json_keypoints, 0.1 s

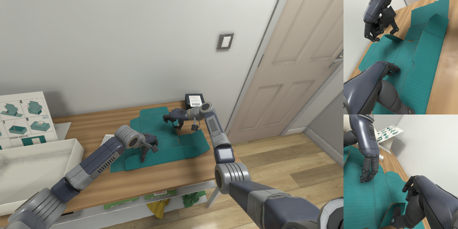R 647 -58 61, 16 34 -93, 39 84 38, 27, tips 19 18 106, 16 77 108, 6 44 74, -10 40 66, -22 39 60. L 511 64 24, -10 7 -99, -84 53 12, 96, tips 16 13 122, 21 -106 124, 4 -111 124, -13 -107 122, -28 -104 102. Base. Camera 112 -8 658, 72 -7 -69, -10 -99 0
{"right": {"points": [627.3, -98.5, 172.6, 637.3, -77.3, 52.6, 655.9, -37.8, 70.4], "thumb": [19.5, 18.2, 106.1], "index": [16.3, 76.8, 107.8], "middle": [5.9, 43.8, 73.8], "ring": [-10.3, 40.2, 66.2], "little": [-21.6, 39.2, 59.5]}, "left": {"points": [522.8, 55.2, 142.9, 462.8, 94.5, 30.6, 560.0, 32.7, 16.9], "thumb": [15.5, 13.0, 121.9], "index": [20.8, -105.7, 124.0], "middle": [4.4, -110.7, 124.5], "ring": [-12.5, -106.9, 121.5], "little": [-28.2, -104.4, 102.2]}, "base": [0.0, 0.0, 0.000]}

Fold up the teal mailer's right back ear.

{"right": {"points": [629.6, -66.1, 160.0, 635.4, -56.8, 37.9, 657.9, -14.5, 52.5], "thumb": [18.9, 14.9, 106.8], "index": [16.3, 76.9, 107.9], "middle": [5.9, 43.8, 73.9], "little": [-21.3, 39.3, 59.6]}, "left": {"points": [523.3, 56.1, 133.4, 465.0, 94.4, 21.0, 557.9, 34.7, 7.6], "thumb": [13.8, 7.4, 122.8], "index": [21.1, -105.7, 124.2], "middle": [5.2, -109.8, 125.6]}, "base": [0.0, -0.2, 0.000]}
